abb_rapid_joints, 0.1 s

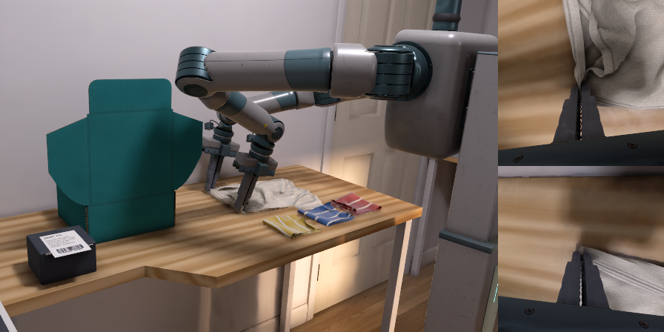R joints 76 -9 -99 47 -94 63 71, 702 172 23, 8 21 -97, -23 -95 -22, 4. L joints 88 35 -124 122 -125 73 84, 512 218 23, 22 18 -96, -23 -95 -23, 3. Torso joints 789. Base. Camera -434 1235 547, 64 -71 -27, -73 -68 6
T_ROB_R: MoveAbsJ [75.7,-9.1,-99.1,46.8,-93.5,62.7,70.8], vmax, fine, tool0;
T_ROB_R: g_MoveTo 3.7;
T_ROB_L: MoveAbsJ [88.3,35.0,-124.2,122.2,-124.9,73.2,83.6], vmax, fine, tool0;
T_ROB_L: g_MoveTo 3.2;
Set_torso [788.6];
Set_base [0.0,0.0,0.0];

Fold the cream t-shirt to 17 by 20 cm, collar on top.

T_ROB_R: MoveAbsJ [75.6,-9.3,-99.0,46.2,-93.4,62.7,70.5], vmax, fine, tool0;
T_ROB_R: g_MoveTo 18.7;
T_ROB_L: MoveAbsJ [88.3,35.0,-124.2,122.0,-124.8,73.1,83.4], vmax, fine, tool0;
T_ROB_L: g_MoveTo 13.2;
